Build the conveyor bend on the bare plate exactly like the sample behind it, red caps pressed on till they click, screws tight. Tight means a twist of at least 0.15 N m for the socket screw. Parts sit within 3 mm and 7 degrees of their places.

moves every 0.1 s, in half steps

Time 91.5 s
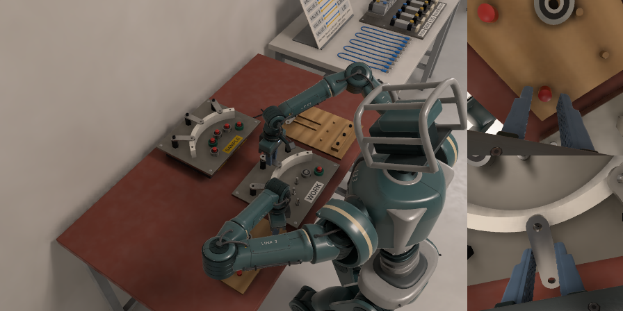C548 R528798515500600500445500416024e596720536 L527807446501600500488500599029e488740384

R500516500 L500514500
R500520500
hold
R500504500
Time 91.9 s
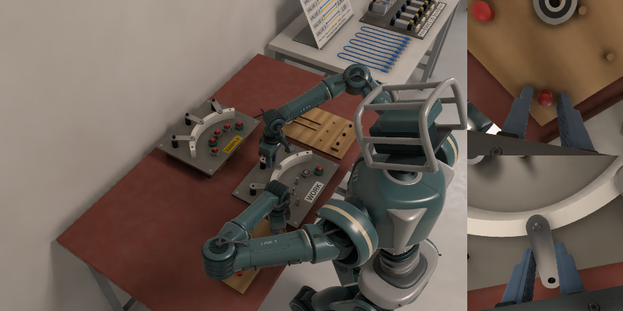C548 R528801516500600500445500416024e595721536 L527810446501600500488500599029e488741384

L500500500500500500471
hold
hold
hold
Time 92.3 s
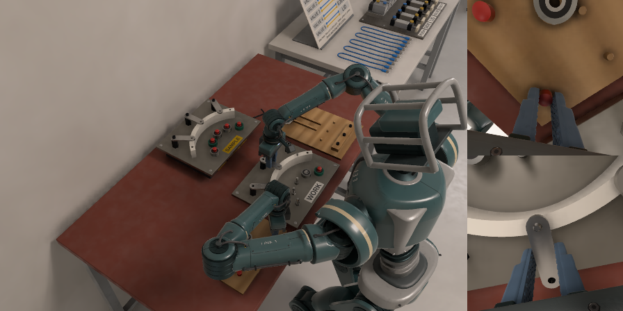C548 R528801516500600500445500416024e595721536 L527810446501600501488500599016e488741384

hold
hold
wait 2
R500502500500500500510
R500502500500500500509
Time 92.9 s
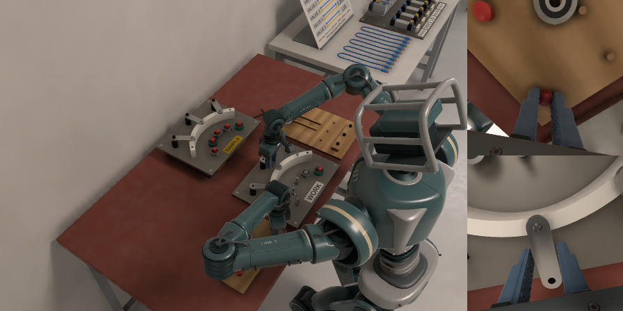C548 R528801516500600500445500416033e595721536 L527810446501600500488500599015e488741384

hold
hold
R501486503500498500500 L499488502
R504464508500494500500 L502466505e502478507
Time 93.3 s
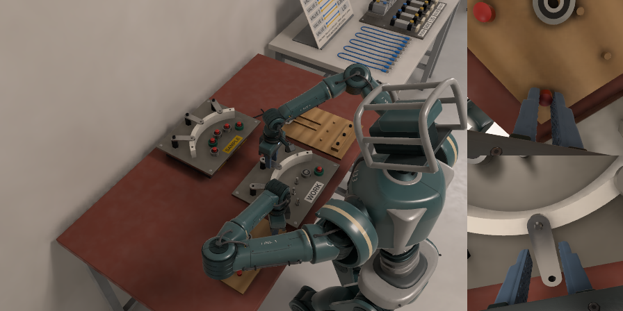C548 R528799516500600500446500416033e596721536 L527808447501600501488499599015e488741384

R512458532500480500500 L513454523
R524472567500460500500 L528456554
R534490594501444498500 L539468577
R537504601499438497500 L546480588
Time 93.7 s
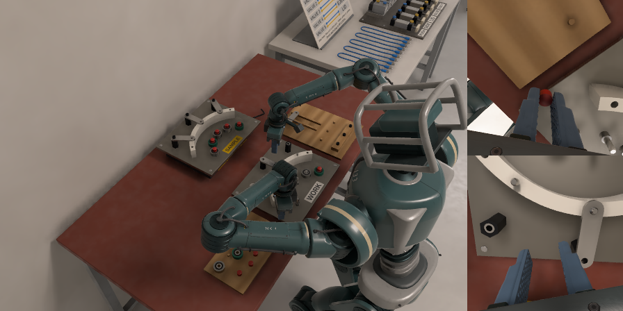C548 R534794532501600500476500403033e604720542 L534799459500600500488500599015e486734399

R536510599500436500503 L548488588e513480618
R536512599500436500500 L547490586
R537512601500436500500 L546488588
R537512601500436500500 L548490588
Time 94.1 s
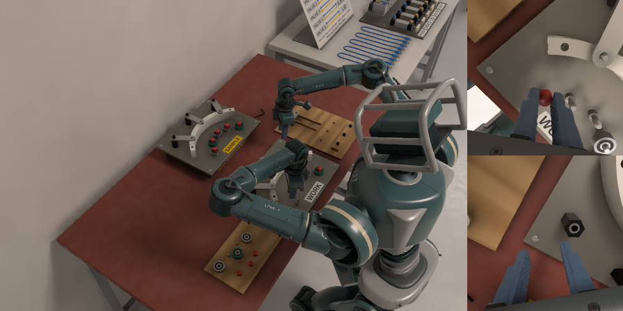C548 R541797551501600499518499402036e614726550 L543797476501600500488500599015e491731424

R537512601502436501500e532516517 L548490588
R535510601502436501500 L546490588
R534510598500436500500 L545490585
R535514596500438500503 L545492585
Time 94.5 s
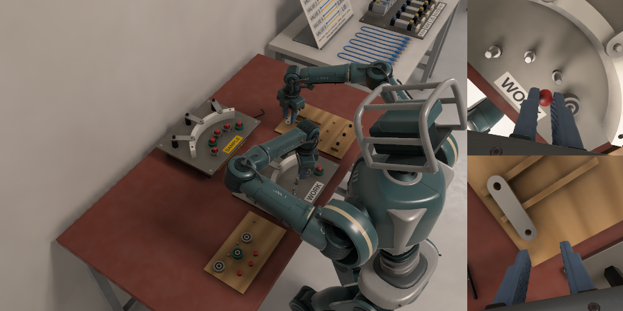C548 R550800576501600499567499425037e620731553 L555795498501600500488500599015e500731444

R531518582502448501500 L539500572
R520522553502464501500 L526510549
R509520529501480498500 L512512527
R502510511
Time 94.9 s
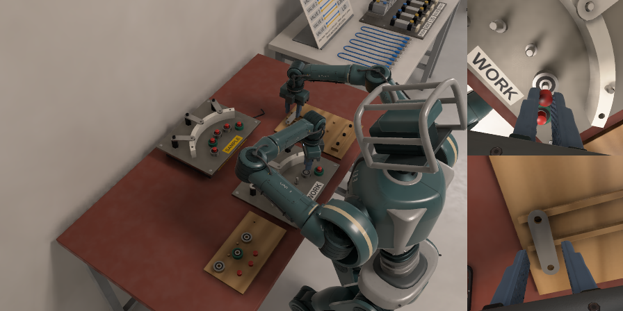C548 R554804586501600499582498442039e620736554 L560796508501600500488500599015e508732454

R499502502502498501500 L499502502
hold
hold
R500512500 L500510500e500498500
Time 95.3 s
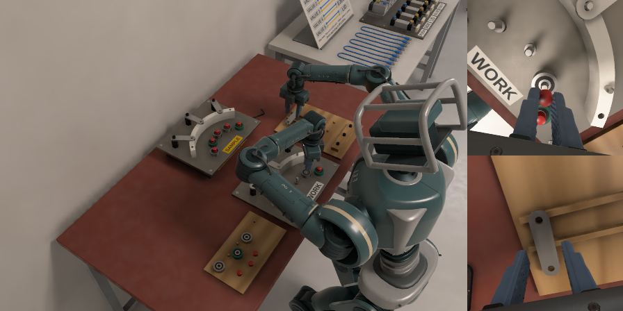C548 R554804586501600500582499443039e620736554 L560796508501600500488500599015e508733454

R501524498 L500518500
R501528498 L500520500
R500522500 L500518500
R500512500 L501514498
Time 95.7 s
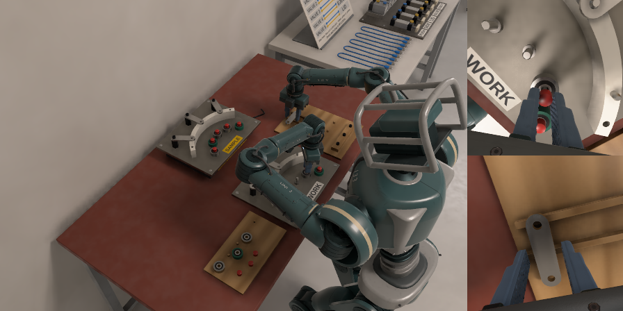C548 R554809586501600500582499443039e620738554 L560801508501600500488500599015e508734454

R500504500500500500462 L500512500
L500512500
L500512500
L500512500
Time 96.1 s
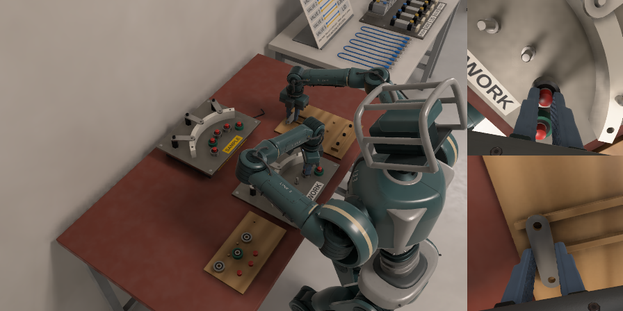C548 R554810586501600500582499443024e620739554 L560803508501600500488500599015e508735454

L500512500
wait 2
L500512500
hold
L500508500
L500502500
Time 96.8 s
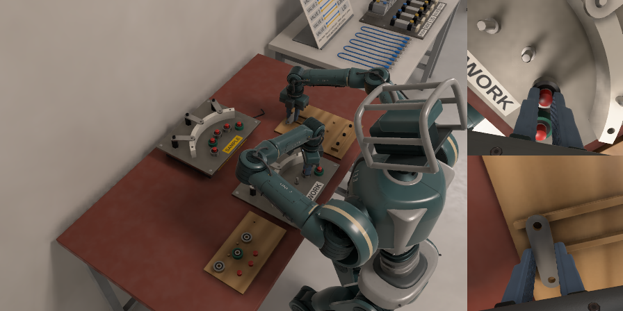C548 R554810586501600500582499443024e620739554 L560803508501600501488500599015e508735454

L500498500
L500496500
L500494500
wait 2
L500494500500500500510
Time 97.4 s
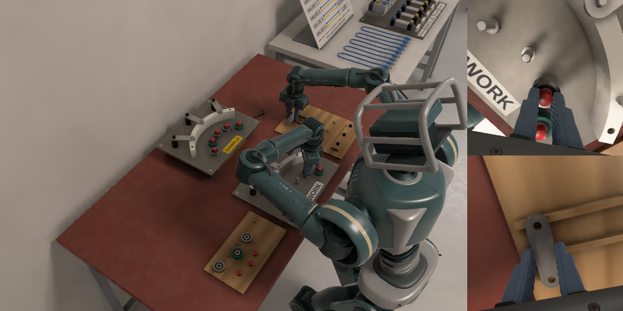C548 R554810586501600500582499443024e620738554 L560803508501600500488500599015e508735454

L500494500500500500509
hold
hold
R499486497500498500500 L498490499
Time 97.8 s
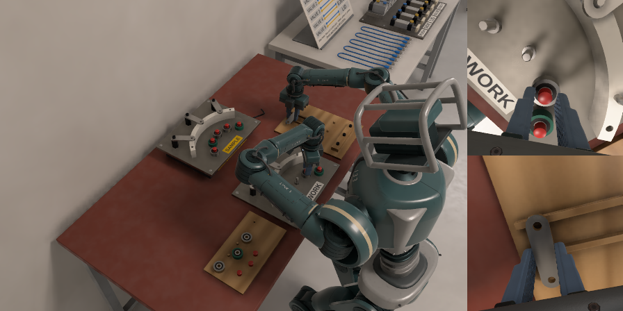C548 R554810586501600500582499443024e620738554 L559802508501600500488500599024e508735454

R499462491500494500500 L494466494
R498448468500482500500 L479458474500500500503
R496452431500462500500 L455468445
R490464404500446500500 L438484426
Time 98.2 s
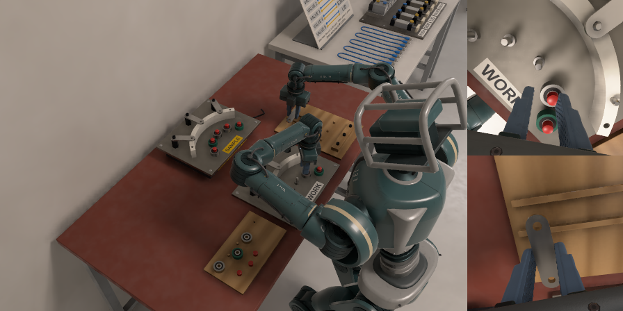C548 R554802581501600500588499452024e623733555 L556796504501600500488500599027e503731447

R490474393498440499500 L432498420
R491480389498438499500e503478497 L430506419500500500505
R491484389498438499500e496476494 L431506417e456498399
R491484391498440499500 L433506418
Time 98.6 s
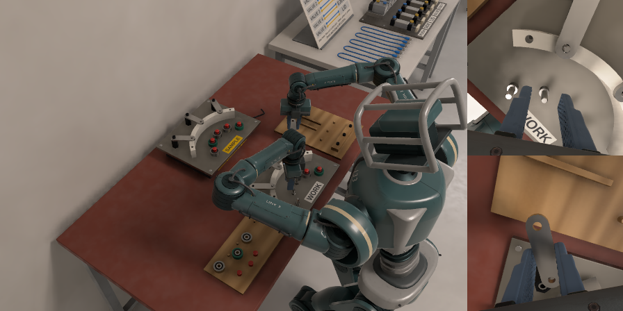C548 R551796555501600500600499501024e625728554 L540795484501600501488499599032e492731426

R492484392500440500500 L433506418
R492492411500448500500 L433506418497500501505
R494508437498464499500 L432506420
R497514465498480499500 L432506420
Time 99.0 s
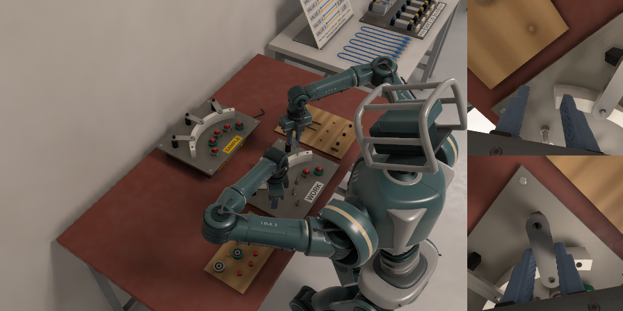C548 R550794535501600500592499538024e621726553 L525796466501600501488499599037e487734401

L432506420
R499500497 L432506420499500502505e518514386
L433506418e528514387
L433506418
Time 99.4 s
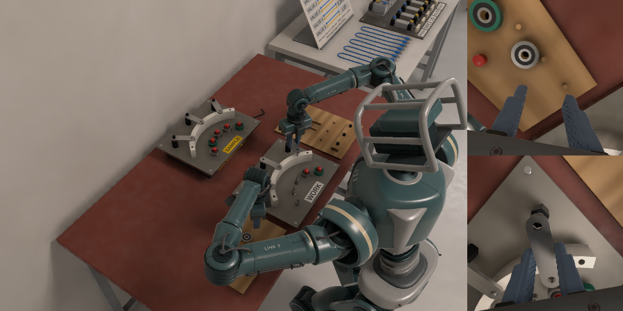C548 R549795534501600499591500541024e620727553 L510798448500600501488499599042e491737375

L434506421498500499500
L434504421498500499505
L432504420
L432506420
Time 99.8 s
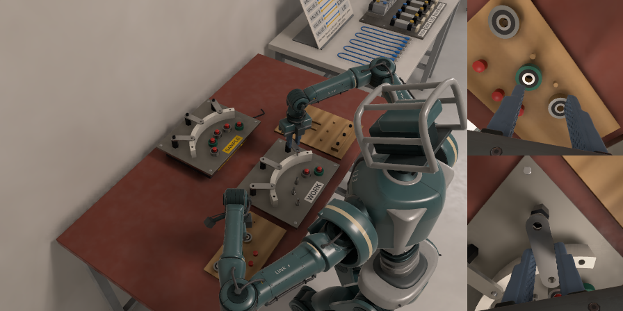C548 R549795534501600499591500541024e620727553 L495799430501600501488499599047e501743355

L434508421
L445514433497500501503
L461520453
L477518473
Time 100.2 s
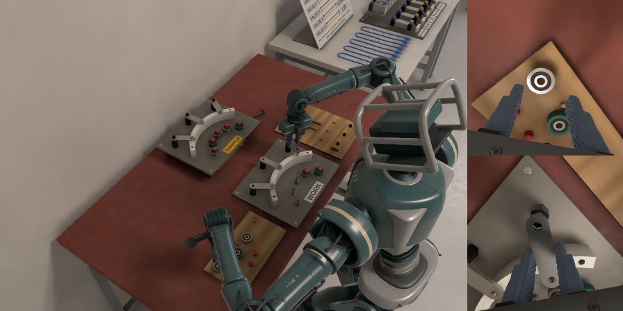C548 R549795534501600499591500541024e620727553 L483802415500600501489499599050e509746345

L491510490
L498502499
hold
hold
hold
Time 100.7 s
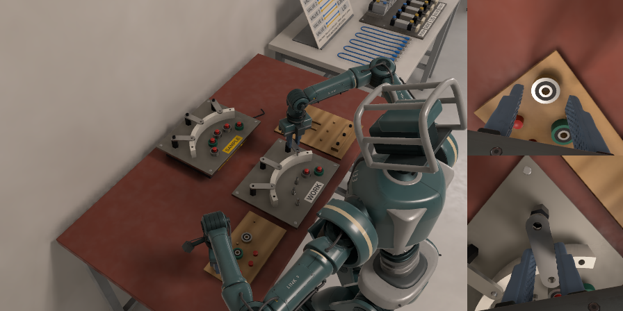C548 R549795534501600499591500541024e620727553 L482803414500600500488500599050e510746344

R500510500 L500514500
R500518500 L500530500
R500518500 L500534500
R500512500 L500528500
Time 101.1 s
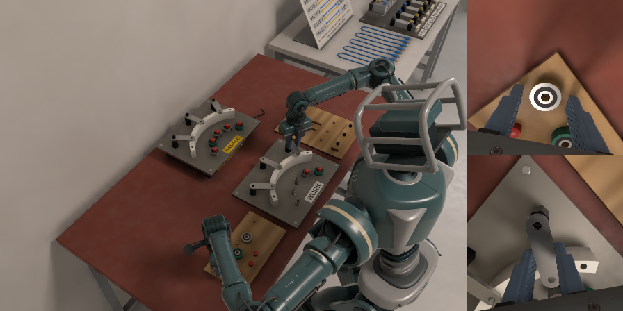C548 R549798534501600499591499541024e620728553 L482808414500600500489500599050e509746345

R500516500 L500516500
R500520500
R500514500
hold
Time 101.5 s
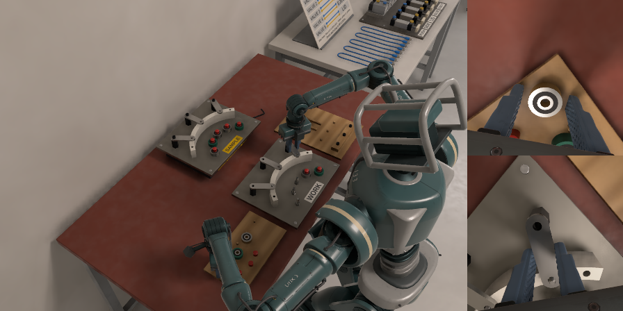C548 R550801534501600500591499541024e620730553 L482810414500600500488500599050e509746345

L500500500503500499460
L500500500501500498460
L500500500500500500460
L499500502500500500460
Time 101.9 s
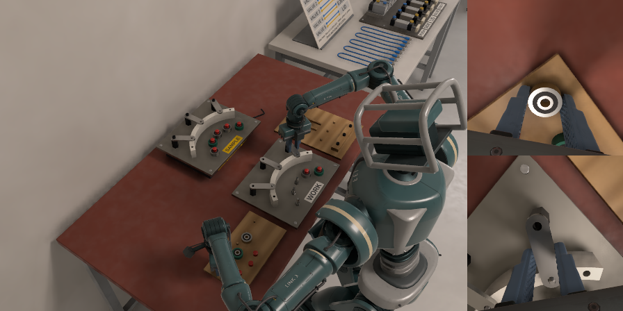C548 R550801534501600499591499541024e620730553 L482810414500600501488499599036e509746345

hold
L500500500
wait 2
R500502500500500500510
R500502500500500500509
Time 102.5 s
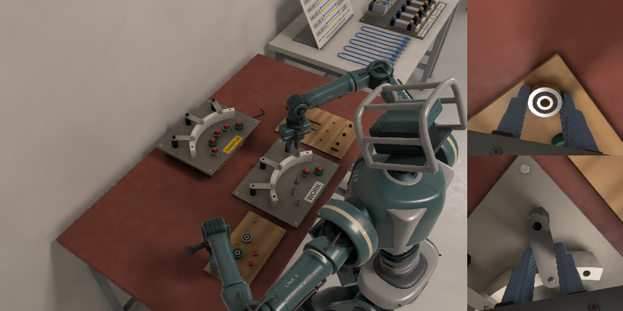C548 R550801534501600499591499541024e620730553 L482810414500600501488499599035e509746345

hold
hold
R502488501 L502486501
R508468503500498500500 L502460501
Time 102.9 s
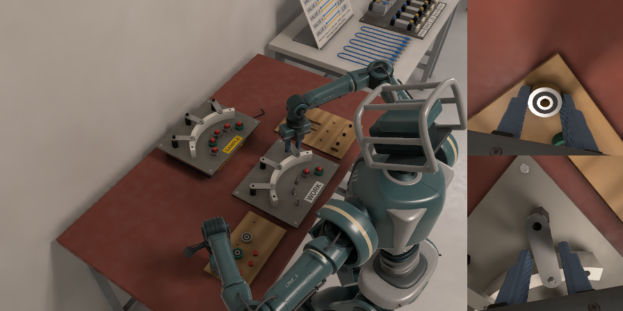C548 R550801534501600499591499541033e620730553 L482810414500600501488499599035e509746345

R529460508500494500500 L512440515
R560470516500486500500e565482514 L529432538
R585488523500480500497e587490517 L547446560
R595504526500480500500e596504516 L561474576
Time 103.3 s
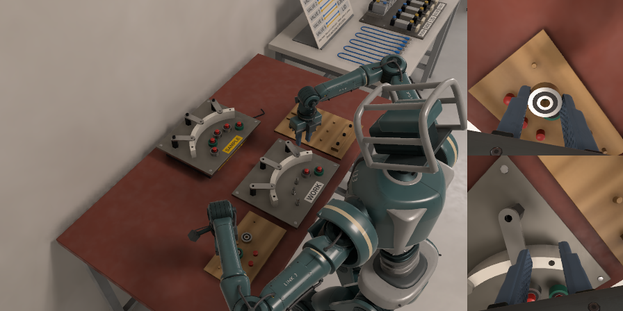C548 R562795537500600499587500550032e633726556 L488796422500600501488499599035e506744349

R597512527501480498497e598512510 L567494584
R595514524501480498500e598516504 L568500586e448472579
R595512526500478500500e601518496 L568500585
R593514525498480499500 L568498585502500501500
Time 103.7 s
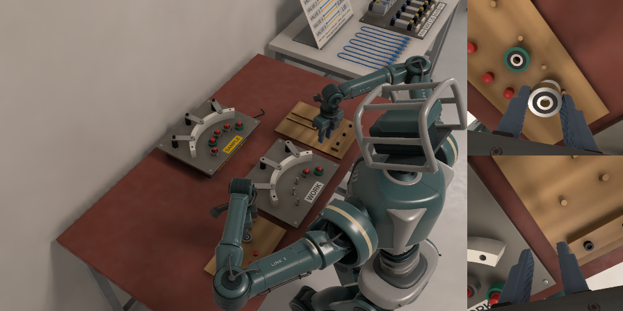C548 R583797542500600500578500563029e655730557 L503795440500600500488500599035e494739366

R578518520501484498500 L570500585
R551524513501488498500 L568498586
R527520507 L566500586e480478620
R511510504 L568500586e490476621
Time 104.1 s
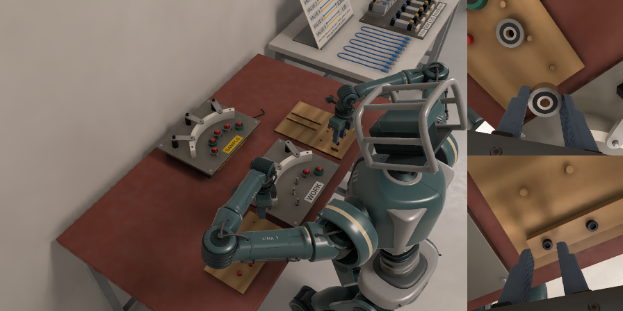C548 R595801545501600499571500570029e668734554 L516795457500600500488500599035e487734392

L568498586
L568498585
R498500499 L568498585
L568500585
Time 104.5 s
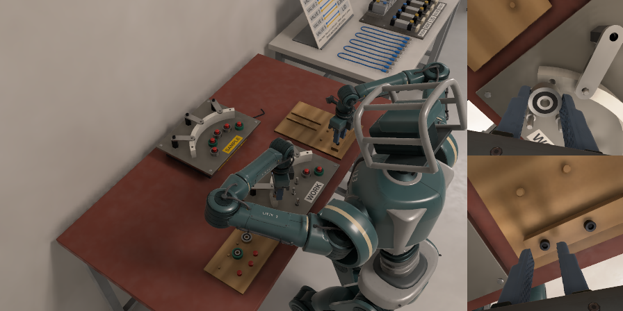C548 R595802546501600499572500570029e668734554 L533795478501600500488500599035e489731418

L568500585e539494608
L565500583e543494597
L556506572e541502579
L540516551e530512555
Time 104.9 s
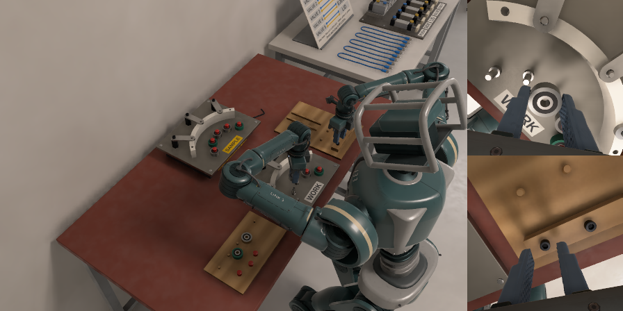C548 R595802546501600499572500570029e668734554 L547796496501600500488500599035e498731440

L522518529e518508529
hold
hold
hold
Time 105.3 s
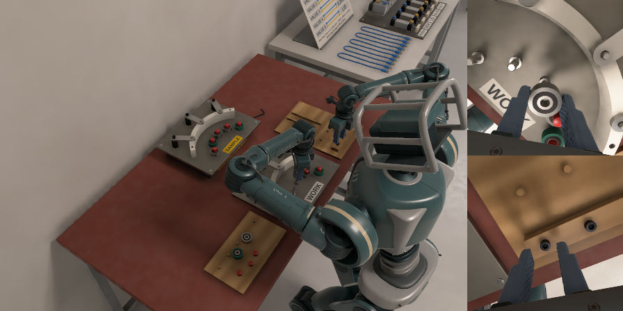C548 R595802546501600499572500570029e668734554 L550798499501600500488500599035e501732444

hold
R500512500 L500510500
R500524500 L500520500
R500528500 L500520500
